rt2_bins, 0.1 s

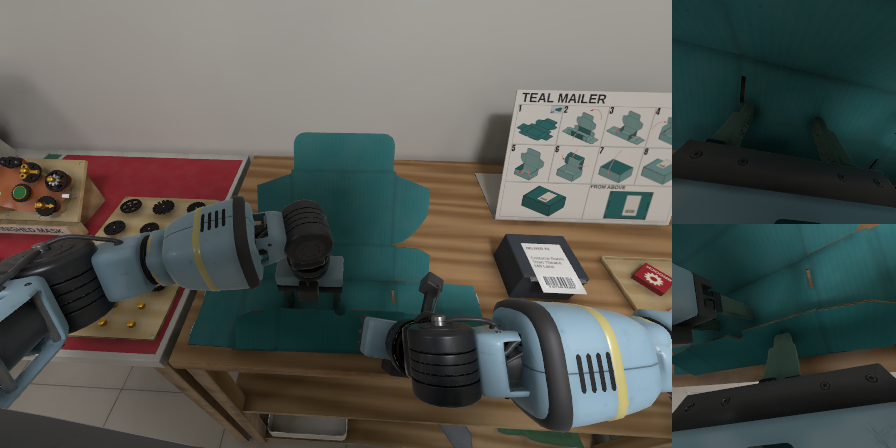R 417 -19 852, 51 29 -81, 12 -96 -27, 0. L 474 105 815, 3 0 -100, 12 -99 0, 76. Base. Head 9 46. Camera 171 13 1358, 69 11 -72, 16 -99 0

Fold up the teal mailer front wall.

0 115 126 131 120 136 130 254 128 128 128 128 128 128 79 128 128 128 128 128
